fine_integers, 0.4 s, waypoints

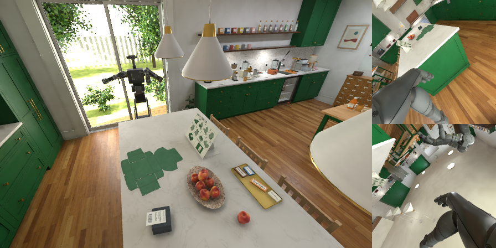R 552 -176 460, 97 5 26, -10 97 21, 96, tips 15 -12 123, 21 106 124, 4 106 125, -13 107 122, -28 104 102. L 470 179 279, 0 0 -100, -100 0 0, 96, tips 15 12 123, 21 -106 124, 4 -106 125, -13 -107 122, -28 -104 102. Base. Camera 3063 144 1042, -82 22 -53, 26 97 -1
55171,-17621,46021,1125,13100,2311,9600,1503,-1208,12305,2109,10569,12422,396,10638,12530,-1254,10677,12160,-2817,10443,10219,47008,17947,27856,-22204,22200,-13,9600,1503,1196,12309,2112,-10564,12424,399,-10618,12530,-1256,-10691,12154,-2816,-10435,10223,0,0,0

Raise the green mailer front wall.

55744,-20749,38297,8205,18575,4390,9600,1492,-1200,12307,2113,10562,12425,393,10631,12533,-1256,10666,12164,-2816,10434,10224,47000,17952,27854,-22205,22201,-11,9600,1503,1196,12309,2112,-10564,12424,399,-10618,12530,-1257,-10692,12154,-2816,-10435,10223,0,0,0
